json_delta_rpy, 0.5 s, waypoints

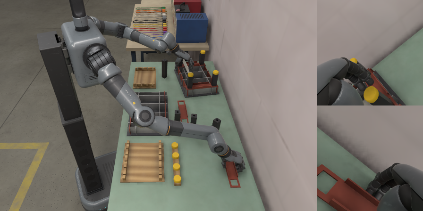R 556 -635 18, 0 1 -100, 92 -40 0, 42, tips 17 16 123, 26 74 125, 6 75 124, -15 75 121. L 620 -1 220, 0 0 -100, -91 42 0, 68, tips 17 -4 124, 27 -89 125, 6 -89 124, -16 -89 121. Base. Camera -80 -1159 1044, 31 70 -64, 91 -42 -1

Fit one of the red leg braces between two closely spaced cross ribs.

{"right": {"position": {"x": -0.6, "y": 0.5, "z": 17.0}, "grip": 0.28, "thumb": {"thumb_x": 4.0, "thumb_y": 42.0, "thumb_z": -14.0}, "index": {"index_x": -2.0, "index_y": -24.0, "index_z": -7.0}, "middle": {"middle_x": 0.0, "middle_y": -13.0, "middle_z": -3.0}, "ring": {"ring_x": 0.0, "ring_y": -7.0, "ring_z": -1.8}}, "left": {"position": {"x": -10.4, "y": -21.9, "z": -9.7}, "rotation": {"roll": 0.0, "pitch": 0.0, "yaw": 0.5}, "thumb": {"thumb_x": 0.1, "thumb_y": 0.1, "thumb_z": 0.0}, "index": {"index_x": -0.5, "index_y": -0.2, "index_z": 0.0}, "middle": {"middle_x": 0.0, "middle_y": 0.2, "middle_z": -0.2}, "ring": {"ring_x": 0.2, "ring_y": 0.1, "ring_z": -0.1}}, "base": {"forward": -0.2, "left": 0.0, "turn_left": 0.0}}
